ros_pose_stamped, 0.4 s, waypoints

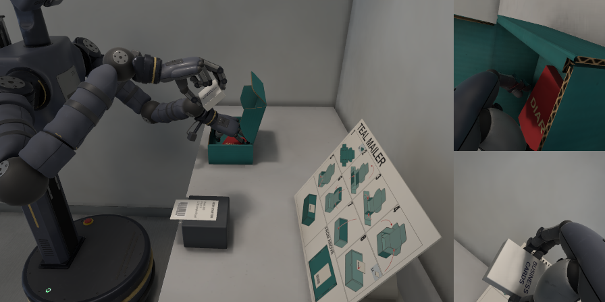R 589 -219 1090, 60 16 -79, 76 21 62, 53, tips 15 10 124, 24 78 125, 6 77 125, -10 43 55, -22 42 51. L 635 90 780, 17 53 -83, -96 29 -1, 96, tips 15 10 123, 23 -104 125, 6 -104 126, -10 -40 66, -21 -40 59. Base. Camera 664 -998 1380, -4 86 -51, 100 4 -1
right_pose: {position: {x: 0.5892, y: -0.2189, z: 1.0900}, orientation: {x: 0.574, y: 0.750, z: 0.260, w: 0.199}}
right_gripper: {position: 0.0528}
right_thumb: {thumb_x: 0.0155, thumb_y: 0.0098, thumb_z: 0.1245}
right_index: {index_x: 0.0240, index_y: 0.0779, index_z: 0.1254}
right_middle: {middle_x: 0.0058, middle_y: 0.0774, middle_z: 0.1253}
right_ring: {ring_x: -0.0097, ring_y: 0.0426, ring_z: 0.0554}
right_little: {little_x: -0.0219, little_y: 0.0419, little_z: 0.0509}
left_pose: {position: {x: 0.6346, y: 0.0896, z: 0.7795}, orientation: {x: -0.571, y: 0.767, z: 0.172, w: 0.238}}
left_gripper: {position: 0.0960}
left_thumb: {thumb_x: 0.0153, thumb_y: 0.0102, thumb_z: 0.1233}
left_index: {index_x: 0.0233, index_y: -0.1038, index_z: 0.1246}
left_middle: {middle_x: 0.0059, middle_y: -0.1039, middle_z: 0.1256}
left_ring: {ring_x: -0.0096, ring_y: -0.0403, ring_z: 0.0660}
left_little: {little_x: -0.0215, little_y: -0.0396, little_z: 0.0592}
base: {forward: 0.0000, left: 0.0000, turn_left: 0.000}

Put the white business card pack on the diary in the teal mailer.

right_pose: {position: {x: 0.5959, y: -0.1136, z: 1.0183}, orientation: {x: 0.590, y: 0.777, z: 0.174, w: 0.133}}
right_gripper: {position: 0.0378}
right_thumb: {thumb_x: 0.0165, thumb_y: 0.0289, thumb_z: 0.1224}
right_index: {index_x: 0.0236, index_y: 0.0700, index_z: 0.1244}
right_middle: {middle_x: 0.0063, middle_y: 0.0672, middle_z: 0.1231}
right_ring: {ring_x: -0.0098, ring_y: 0.0420, ring_z: 0.0560}
right_little: {little_x: -0.0216, little_y: 0.0419, little_z: 0.0509}
left_pose: {position: {x: 0.5984, y: 0.1001, z: 0.9224}, orientation: {x: -0.531, y: 0.814, z: 0.086, w: 0.220}}
left_thumb: {thumb_x: 0.0154, thumb_y: 0.0103, thumb_z: 0.1233}
left_index: {index_x: 0.0233, index_y: -0.1039, index_z: 0.1245}
left_middle: {middle_x: 0.0058, middle_y: -0.1041, middle_z: 0.1256}
left_ring: {ring_x: -0.0096, ring_y: -0.0403, ring_z: 0.0661}
left_little: {little_x: -0.0213, little_y: -0.0396, little_z: 0.0592}
base: {forward: 0.0003, left: 0.0000, turn_left: 0.000}
